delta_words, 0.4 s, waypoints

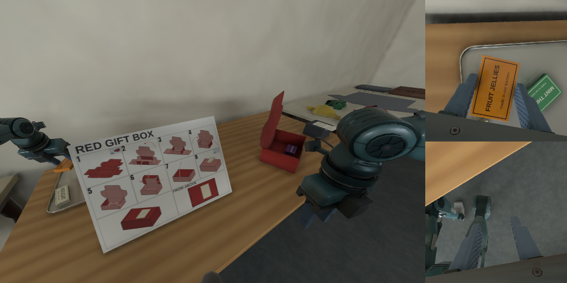R 220 305 176, 0 100 0, 96 0 27, 39. L -599 377 453, -11 91 40, 96 0 27, 51. Base. Camera 1245, 0 53 85, 100 0 0

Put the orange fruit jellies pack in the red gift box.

R left 1 down 1 away 1 L up 34 close 3 B500500500
